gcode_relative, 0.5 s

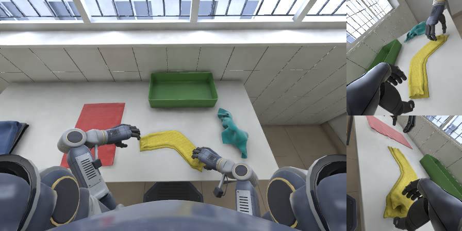R 245 -135 810, 10 11 -99, 68 72 14, 57, tips 15 11 124, 21 83 125, 4 83 125, -12 84 122, -28 86 109. L 319 199 903, 10 -15 -98, -53 83 -18, 52, tips 15 -13 124, 21 -80 125, 4 -80 125, -12 -81 122, -28 -83 109. Base. Head 0 58. Camera 100 0 1486, 53 0 -85, 0 -100 0

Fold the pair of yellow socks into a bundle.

T1 G91 G1 X-1.0 Y0.2 Z-12.8 A0.0 B0.0 C0.0 S57.5
T2 G91 G1 X-0.3 Y0.2 Z0.1 A0.0 B0.0 C0.0 S52.4
